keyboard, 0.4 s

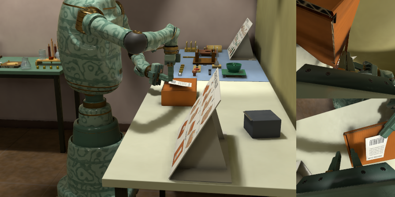R 98 467 1848, 0 100 0, 15 0 99, 30. L 97 513 1987, 67 14 -73, 18 -98 -2, 0. Base. Camera 610, -1 29 96, 100 2 0

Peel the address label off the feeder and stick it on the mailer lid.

R> d55 f17 w71 q1 L> d1 w7
